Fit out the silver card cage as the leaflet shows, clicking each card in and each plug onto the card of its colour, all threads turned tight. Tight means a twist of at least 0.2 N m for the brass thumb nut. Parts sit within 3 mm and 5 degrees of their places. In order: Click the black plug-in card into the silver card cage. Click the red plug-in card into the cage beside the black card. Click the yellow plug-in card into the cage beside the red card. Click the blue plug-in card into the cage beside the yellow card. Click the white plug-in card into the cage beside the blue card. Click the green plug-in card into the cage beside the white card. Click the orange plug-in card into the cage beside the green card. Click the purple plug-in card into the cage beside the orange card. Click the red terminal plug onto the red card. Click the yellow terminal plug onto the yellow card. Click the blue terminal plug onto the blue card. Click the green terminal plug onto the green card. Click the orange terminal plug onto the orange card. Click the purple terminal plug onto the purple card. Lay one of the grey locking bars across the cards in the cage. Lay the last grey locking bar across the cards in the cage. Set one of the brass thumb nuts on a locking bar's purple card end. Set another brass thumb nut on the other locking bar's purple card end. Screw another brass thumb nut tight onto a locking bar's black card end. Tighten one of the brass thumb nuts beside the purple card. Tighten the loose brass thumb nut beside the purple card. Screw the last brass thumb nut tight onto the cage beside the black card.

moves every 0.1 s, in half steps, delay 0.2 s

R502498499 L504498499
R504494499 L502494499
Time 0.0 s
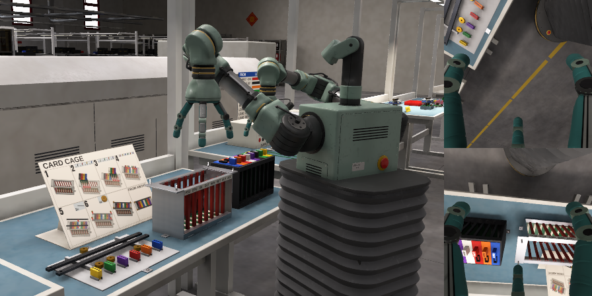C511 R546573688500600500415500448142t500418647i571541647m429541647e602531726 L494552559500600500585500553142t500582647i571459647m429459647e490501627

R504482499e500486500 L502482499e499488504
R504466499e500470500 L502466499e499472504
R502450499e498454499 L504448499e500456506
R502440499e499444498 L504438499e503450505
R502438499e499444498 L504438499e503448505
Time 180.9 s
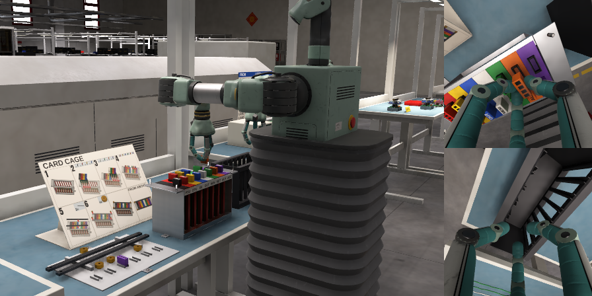C511 R541592761499600500418499557030t500477647i520512646m480511647e610516756 L488598695503600502557497582007t500518646i506494644m493494644e468530625

L501526496
L501520498
L501518498
L501522496
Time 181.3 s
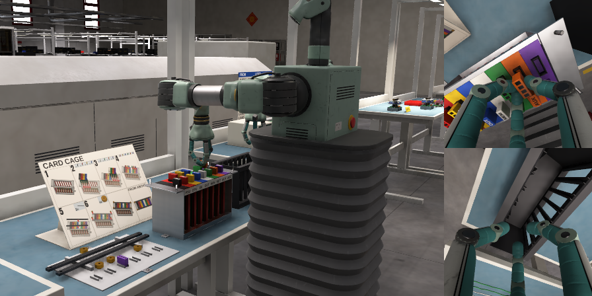C511 R540592760499600500417499556030t500477647i520512646m480511647e610516756 L488603694503600502558497582008t500518646i506494644m493494644e468533625

L501528496
L501536496
L501544496t500476487i481514483m520513483
L501542496
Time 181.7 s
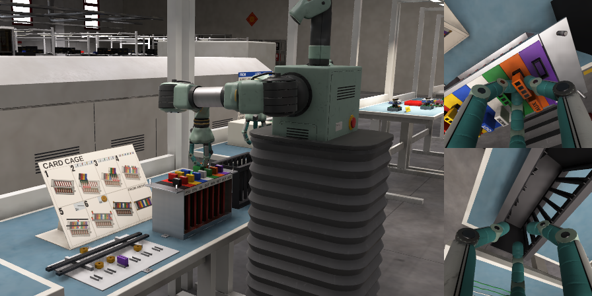C511 R541592760499600500417499556030t500477647i520512646m480511647e609516756 L488605694502600503558496582007t500517646i505494644m493494644e468534625

L499530496
L498512493496500501500
L498498493m519515485
L498494493
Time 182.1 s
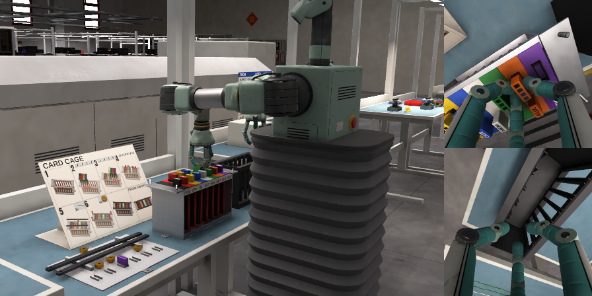C511 R541592760499600500417499556030t500477647i520512646m480511647e609516756 L488607695503600503558496582007t500516645i504492642m494493643e468535626

hold
hold
hold
hold
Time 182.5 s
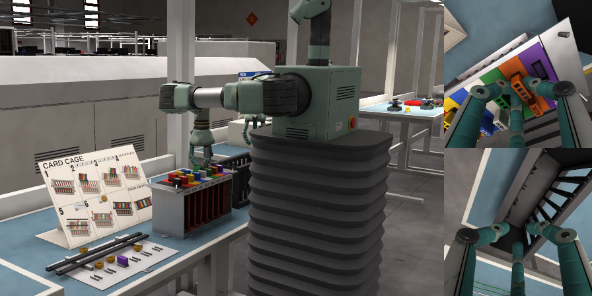C511 R540592761499600500417499556030t500477647i520512646m480511647e609516756 L488606695503600502558497582007t500517645i504492643m494493643e468535626

L500498494500500500500t500482492i486512489m515511489
Lt500494498i495504497m505504497
Lt500501500i501500500m499500500
Lt500502500i502499500m498499500
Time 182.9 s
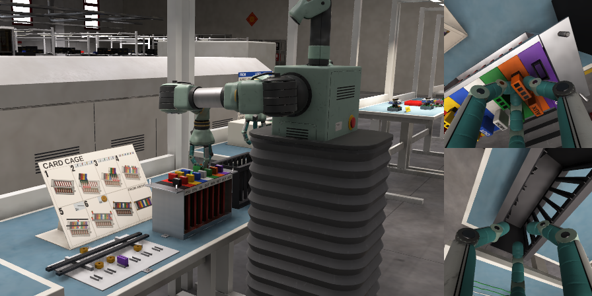C511 R540592761499600500417499557030t500477647i520512646m480511647e610516756 L488606695503600502558497581008t500517646i504492643m493493643e468535626

Lt500503500i503499500m497498500
L499498496t500503499i503498500m497498500
Lt500506500i512495502m490495502
Lt500507500i513496503m486495503
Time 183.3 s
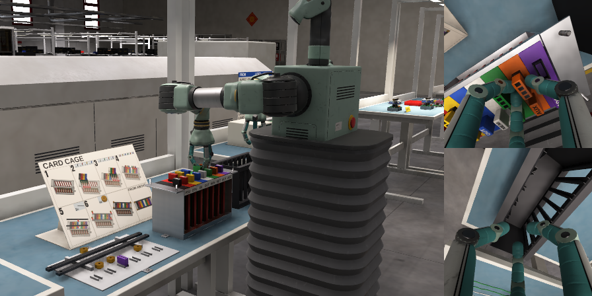C511 R540592760499600500417499556030t500477647i520512646m480511647e609516756 L488606694503600501558497582015t500522646i508491643m490491643e468535626

Lt500503501m485494503
Lm485494503
L504492493t500498500i503500501m485494503e503506505
L505460491m484494504e499486502
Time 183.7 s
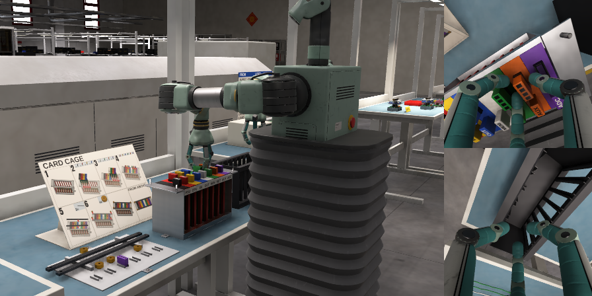C511 R540593761499600500417500556030t500477647i520512646m480511647e610516756 L487606695502600502558497582030t500526647i520487646m484490644e468534626

L502432484m485494504
L486432454i501500500m491496502
L470460421m504501499
L455484394m508503498
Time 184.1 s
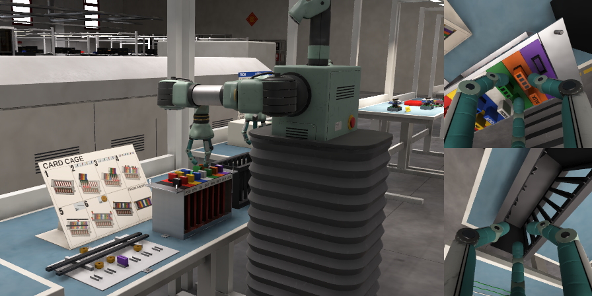C511 R541592760499600500417499556030t500477647i520512646m480511647e610516756 L487597692502600502558497581040t500525646i521488647m469484648e466529623

L450494384m508503499
L449498380
L451498378498498501500m503501500
L453498379
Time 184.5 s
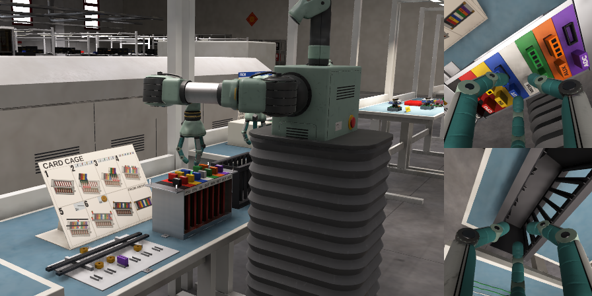C511 R540592760499600500417499556030t500477647i520512646m480511647e609516756 L477596669502600502558497582035t500525646i521488646m477487647e457527603

L453496379
L451498380
L449498380
L449498378
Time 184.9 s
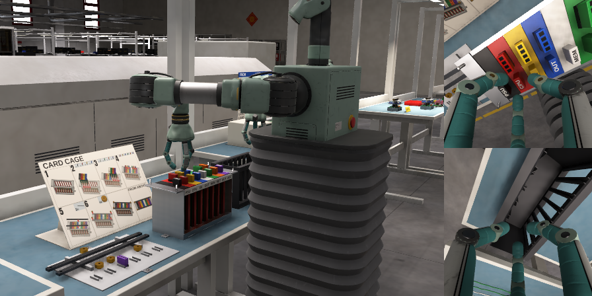C511 R541592760499600500418499557030t500477647i520512646m480511647e610516756 L469595650502600501557498582034t500525646i521488646m478487647e453525581

L451498378
L451500380
L452506383498500501500
L452516389
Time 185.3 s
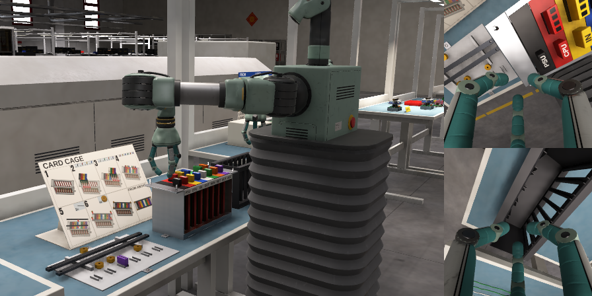C511 R540592760499600500417499556030t500477647i520512646m480511647e610516756 L458596625502600501557498582034t500525646i521488646m478487647e454524557

L455528394
L455542402
L458554407499498502500
L458570413
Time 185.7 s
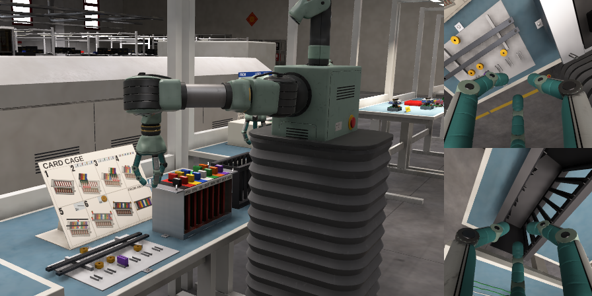C511 R540592760499600500417499556030t500477647i520512646m480511647e610516756 L450601608502600501557499582034t500525646i521488646m478487647e460526539

L461580418
L462590423
L462594427
L462596427498500501500
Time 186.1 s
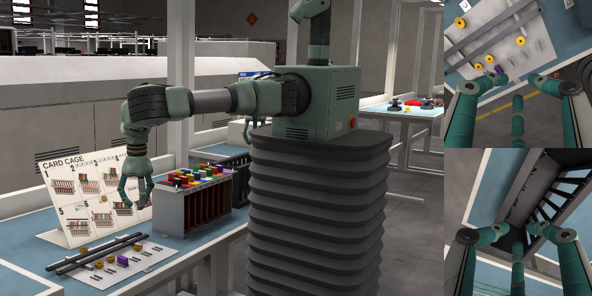C511 R540592760499600500417499556030t500477647i520512646m480511647e609516756 L441618591501600501557499582034t500525646i521488646m478487647e465532530

L464596429
L472590444
L484582462
L493552481
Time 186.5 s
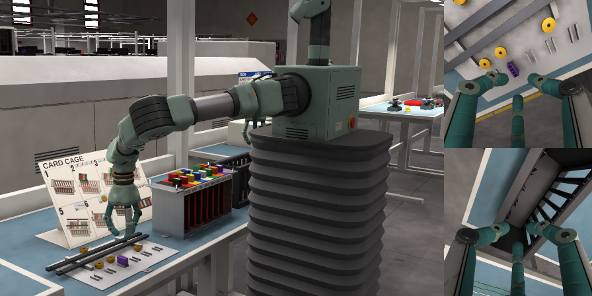C511 R540592760499600500417499556030t500477647i520512646m480511647e609516756 L435636580501600500556500583034t500525646i521488646m478487647e466538528

hold
hold
hold
hold
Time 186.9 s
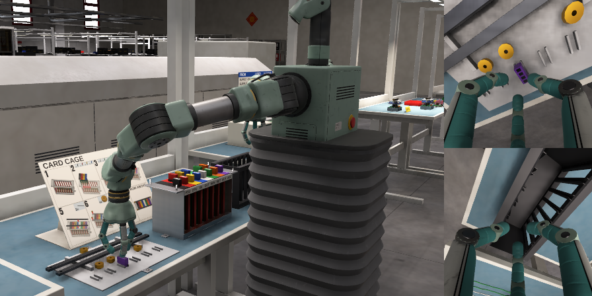C511 R540592760499600500417499556030t500477647i520512646m480511647e609516756 L434640578501600500557500582034t500525646i521488646m478487647e466542529

hold
L503504503
L504512507501498502500
L504524507
L501530502
L502528501
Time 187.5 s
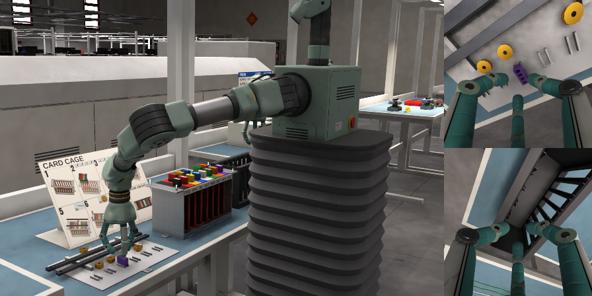C511 R540592760499600500417499556030t500477647i520512646m480511647e609516756 L435642579500600500556500583034t500525646i521488646m478487647e466543530

L502522499
L502514501
L502508501
L502504501
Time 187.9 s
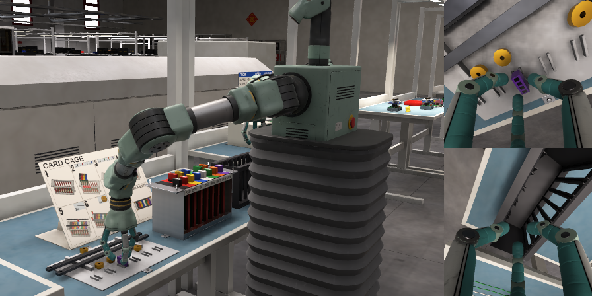C511 R540592760499600500417499556030t500477647i520512646m480511647e609516756 L434647579500600500556500583034t500525646i521488646m478487647e466545532

hold
hold
hold
Lt500496500i496502500m504503500
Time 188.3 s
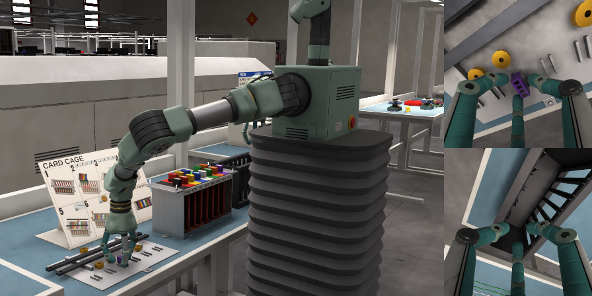C511 R540592760499600500417499556030t500477647i520512646m480511647e609516756 L435649579500600500556500583034t500525646i521488646m478487647e466546532

hold
Lt500496500i496502500m505503500
Lt500496500i496502500m505503500
Lt500496500i496502500m505502500
Lt500496500i496503500m505503500
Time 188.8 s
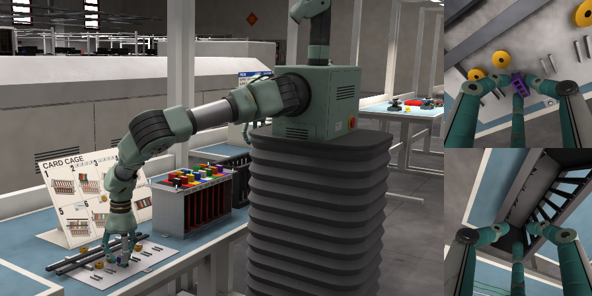C511 R540592760499600500417499556030t500477647i520512646m480511647e609516756 L434649579500600500556500583023t500520646i517490647m484491647e466546532

Lt500501500i496503500m503502500
Lt500501500i495503500m500501500
Li495503499
Lt500498499i498501499m503502498
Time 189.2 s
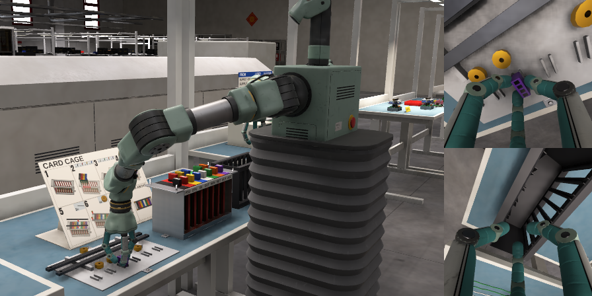C511 R540592760499600500417499556030t500477647i520512646m480511647e609516756 L434649579500600500556500583019t500520647i513492647m486492647e466546532

Lt500489495i490507493m514508492
Lt500481491i480513486m524514485
Lt500476487i475516480m526516480
Lm521515483
